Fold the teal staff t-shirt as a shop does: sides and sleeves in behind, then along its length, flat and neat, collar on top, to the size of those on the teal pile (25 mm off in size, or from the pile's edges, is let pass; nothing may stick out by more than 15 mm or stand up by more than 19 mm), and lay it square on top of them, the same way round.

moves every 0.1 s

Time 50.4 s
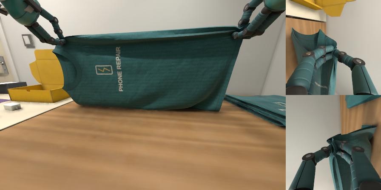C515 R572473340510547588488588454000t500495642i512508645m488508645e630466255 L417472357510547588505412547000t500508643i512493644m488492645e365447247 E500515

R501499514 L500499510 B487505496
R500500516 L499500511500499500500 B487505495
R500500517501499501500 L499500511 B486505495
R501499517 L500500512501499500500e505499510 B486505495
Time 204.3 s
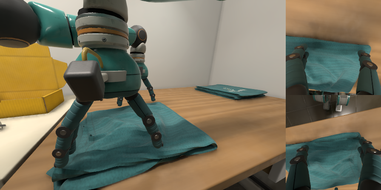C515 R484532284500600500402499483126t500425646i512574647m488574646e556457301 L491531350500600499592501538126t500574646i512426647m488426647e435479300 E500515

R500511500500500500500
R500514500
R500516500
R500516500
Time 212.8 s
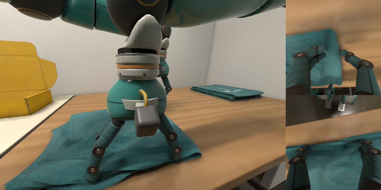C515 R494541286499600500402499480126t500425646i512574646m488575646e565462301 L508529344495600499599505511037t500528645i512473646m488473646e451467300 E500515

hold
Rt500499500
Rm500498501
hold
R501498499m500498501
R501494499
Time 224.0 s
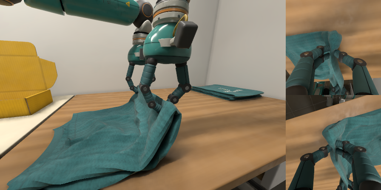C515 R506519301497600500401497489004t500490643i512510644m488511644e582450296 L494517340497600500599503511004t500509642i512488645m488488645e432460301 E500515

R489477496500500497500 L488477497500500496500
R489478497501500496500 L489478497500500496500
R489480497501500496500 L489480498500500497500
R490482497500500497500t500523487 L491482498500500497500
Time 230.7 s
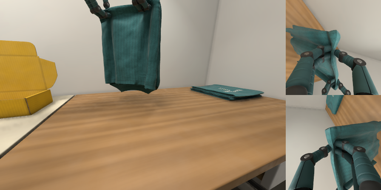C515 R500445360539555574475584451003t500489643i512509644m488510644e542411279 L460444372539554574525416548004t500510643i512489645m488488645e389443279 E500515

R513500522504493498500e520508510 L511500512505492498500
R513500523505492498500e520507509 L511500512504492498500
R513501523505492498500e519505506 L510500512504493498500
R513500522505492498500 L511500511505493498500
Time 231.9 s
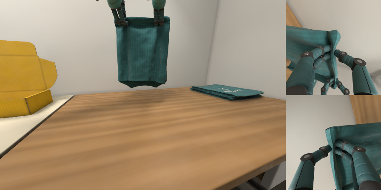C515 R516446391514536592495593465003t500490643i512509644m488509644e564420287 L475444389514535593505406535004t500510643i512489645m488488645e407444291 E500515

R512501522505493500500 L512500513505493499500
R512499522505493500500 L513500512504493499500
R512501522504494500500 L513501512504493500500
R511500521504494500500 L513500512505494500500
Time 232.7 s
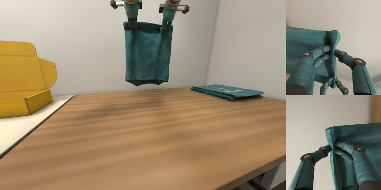C515 R525446409496525597501597475003t500490643i512509644m488509644e570429291 L485444399497524597499403524004t500510643i512489645m488488645e427446298 E500515

R508500516504496500500 L510499510503495500500
R507500515503496500500 L509499509503496500500
R506499514503496500500 L508500508503496500500
R506500512503496500500 L507501507503497500500
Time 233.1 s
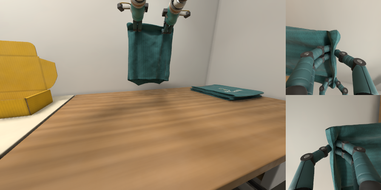C515 R528446416490520597502598480003t500490643i512509644m488509644e571433293 L489444403490520598498402520004t500510643i512489645m488488645e437447299 E500515

R506500510502497500500 L507500506502497500500e515497498
R505499509502498501500 L506500505502497500500e514494497
R503499507502498501500 L505499504e512495498
R503499505502498500500 L504499503501499500500e509496498
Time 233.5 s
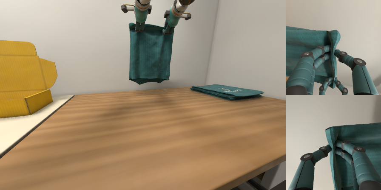C515 R530445419487518598502598483003t500490643i512509644m488509644e570435294 L491444405487517598498402517004t500510643i512489645m488488645e444445298 E500515

R502501504 L502500502e508497500
R501500503 L501500501e504497500
L500500501e501497499
Le501498500
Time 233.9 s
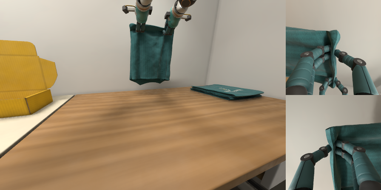C515 R530446420486517598503599483003t500490643i512509644m488509644e569437295 L492444406487517598498401517004t500510643i512489645m488488645e446444298 E500515

hold
hold
hold
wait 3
R501499500
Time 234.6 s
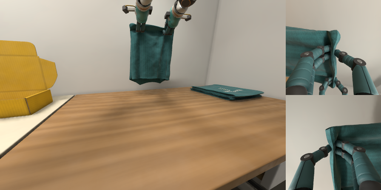C515 R530446420486517598503599483003t500490643i512509644m488509644e569436295 L492444406487517598498401517004t500510643i512489645m488488645e446444298 E500515

hold
hold
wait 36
B501499500
B502497500
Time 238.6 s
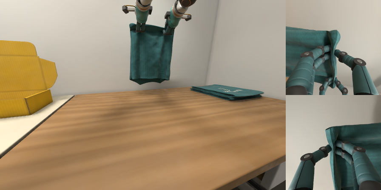C515 R530445420486517598503599483003t500490643i512509644m488509644e570436295 L492444406487517598498401517004t500510643i512489645m488488645e446444298 E500515

B503494500
B505491500
B506488499
B508485499
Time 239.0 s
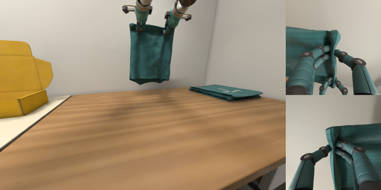C515 R530446420486517598503599483003t500490643i512509644m488509644e569436294 L492444406487517598498401517004t500510643i512489645m488488645e445444297 E500515

B510482499
B512479499
B513477499
B514474499
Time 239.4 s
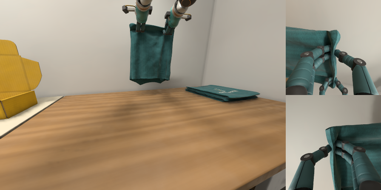C515 R530446420486517598503599483003t500490643i512509644m488509644e568436294 L492444406487517598498402517004t500510643i512489645m488488645e444444297 E500515

B515472499
B516470499
B517469499
B518467499
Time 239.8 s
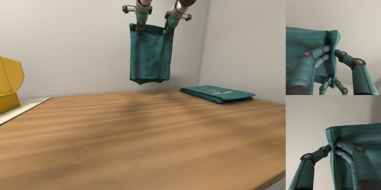C515 R530446420486517598503599483003t500490643i512509644m488509644e568436294 L492444406487517598498401517004t500510643i512489645m488488645e444444297 E500515

B519465499
B520463498
B521462498
B521462498
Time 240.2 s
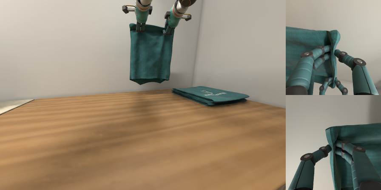C515 R530446420486517598502599483003t500490643i512509644m488509644e567436294 L492444406487517598498401517004t500510643i512489645m488488645e443444296 E500515

B521462499
B521461499
B522460498
B522461498
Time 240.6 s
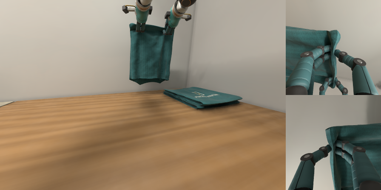C515 R530446420486517598502599483003t500490643i512509644m488509644e567436294 L492444406487517598498401517004t500510643i512489645m488488645e443444296 E500515

B521461498
B521462499
B520463499
B520464499
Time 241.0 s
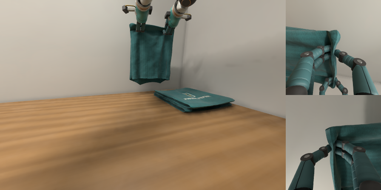C515 R530446420486517598503599483003t500490643i512509644m488509644e567436294 L492444406487517598498401517004t500510643i512489645m488488645e444444297 E500515

B519465498
B518467498
B517469499
B516471499
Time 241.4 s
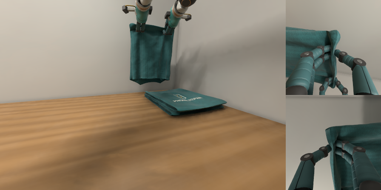C515 R530446420486517598502599483003t500490643i512509644m488509644e568436294 L492444406487517598498401517004t500510643i512489645m488488645e444444297 E500515

B515473499
B514475499
B512477499
B511480499
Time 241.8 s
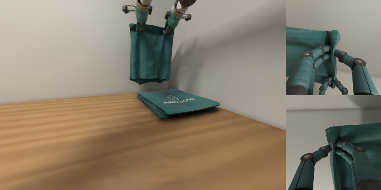C515 R530446420486517598502598483003t500490643i512509644m488509644e568436294 L492444406487517598498402517004t500510643i512489645m488488645e444444297 E500515

B509483499
B508486500
B506489500
B505492500
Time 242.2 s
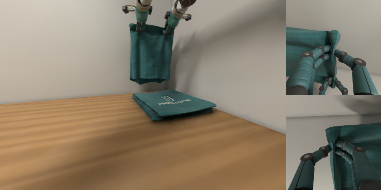C515 R530446420486517598502599483003t500490643i512509644m488509644e569436294 L492444406487517598498402517004t500510643i512489645m488488645e445444297 E500515

B503495499
hold
hold
hold
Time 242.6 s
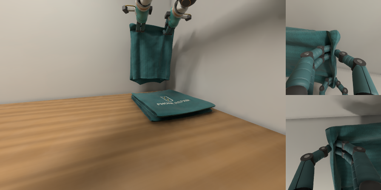C515 R530446420486517598503599483003t500490643i512509644m488509644e570436295 L492444406487517598498401517004t500510643i512489645m488488645e446444298 E500515

hold
hold
hold
hold
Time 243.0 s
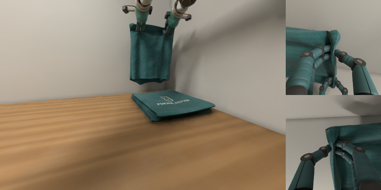C515 R530446420486517598502599483003t500490643i512509644m488509644e569436295 L492444406487517598498401517004t500510643i512489645m488488645e446444298 E500515

hold
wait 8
R500500500
R500501500500499500500 L500501500500499500500
R499502501500498500500 L499503500
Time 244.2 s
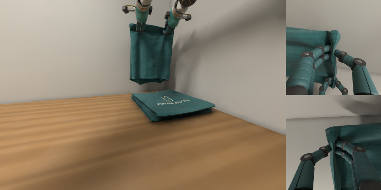C515 R530446420486517597503599483003t500490643i512509644m488509644e570436295 L492444406486517597498402517004t500510643i512489645m488488645e446444298 E500515

R499503501500497500500 L498504500500499499500
R498504501500497500500 L497504500
R499505501500496500500 L497505500501498500500
R499506501500496500500 L497506500
